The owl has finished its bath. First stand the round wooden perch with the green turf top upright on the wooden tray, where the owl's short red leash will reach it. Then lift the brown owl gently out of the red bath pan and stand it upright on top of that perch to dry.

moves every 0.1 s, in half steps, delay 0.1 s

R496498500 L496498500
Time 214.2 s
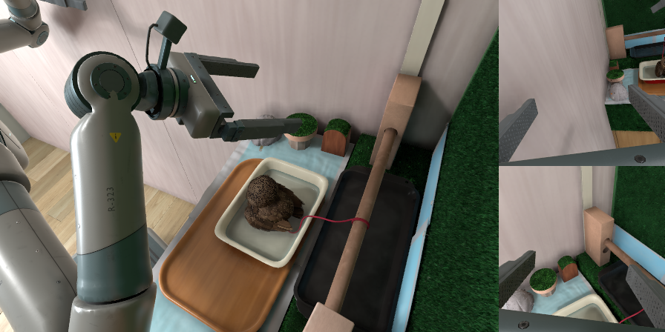C550 R507582356574548547544518412128e449605261 L398571468594532486481513403128e297611520

hold
R498498502
R498502504
R501506508
R501510512500500502500e509502511
R502514518e511504513
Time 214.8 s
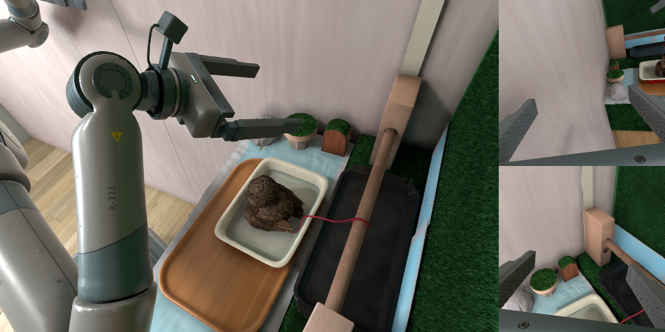C550 R507583357574548547544518412128e449605261 L398571468594532486481513403128e297611520

R505518524e514506515
R505524528500498504500e514504517
R505528532e514504517
R506530536498498504500e518504520
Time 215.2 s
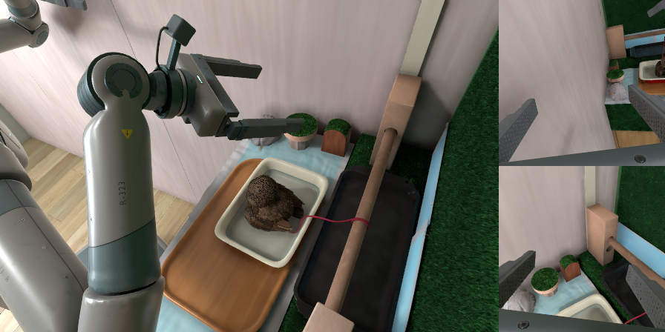C550 R508586360573549547544519412128e451605263 L398571468594532486481513403128e297611520

R506534540e521504524
R507538544498500504500e523504524
R505542548498498504500e523504526
R503542550498498504500e523502526
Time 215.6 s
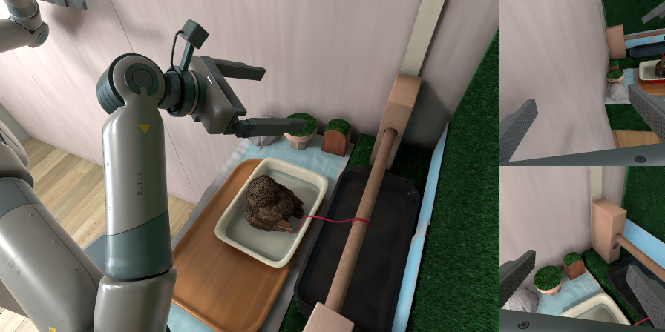C550 R510591366572551548544519412128e454606266 L398571468594532486481513403128e297611520

R502544552e523502528
R502546554496498502500e525500527
R502550554496498502500e525500529
R500550554496496502500e523500530
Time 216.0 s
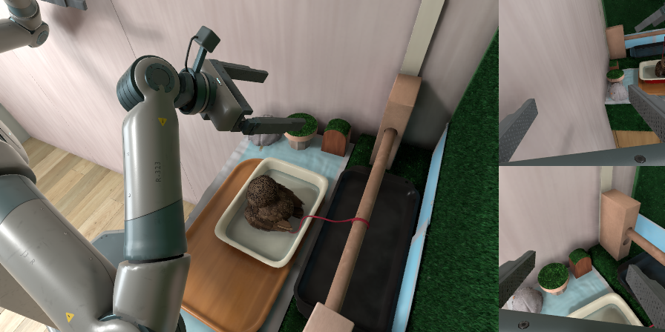C550 R511599375570553547545519413128e458607271 L398571468594532486481513403128e297611520

R498552555496496502500e523500530
R496552555494496501500e526498531
R496552553494496499500e526494533
R493552551494496499500e524496532
